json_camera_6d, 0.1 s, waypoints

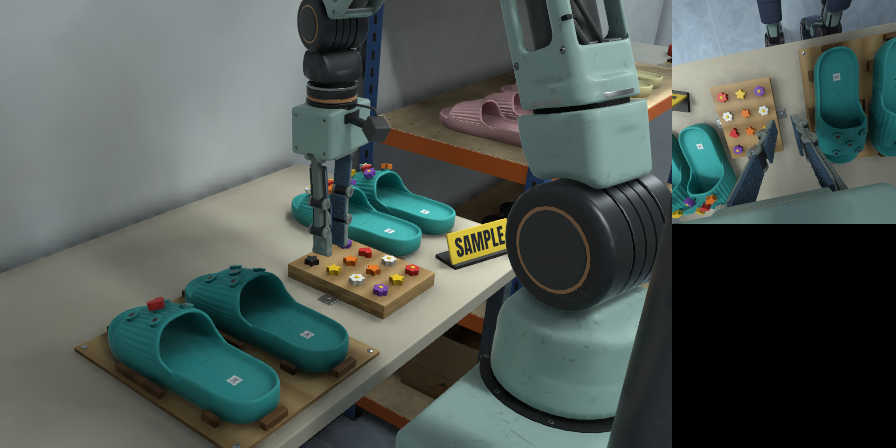R -7 15 998, -1 92 40, -55 33 -77, 27. Base. Camera 535, 5 -91 -42
{"arm": {"position": [-0.007, 0.015, 0.998], "rotation": [0.836, 0.227, -0.499, -0.548, 0.326, -0.770], "gripper": 0.027}, "base": [0.000, 0.000, 0.000]}

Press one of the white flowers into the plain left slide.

{"arm": {"position": [0.023, 0.028, 1.024], "rotation": [0.829, 0.198, -0.523, -0.559, 0.323, -0.763], "gripper": 0.027}, "base": [0.000, 0.000, 0.000]}
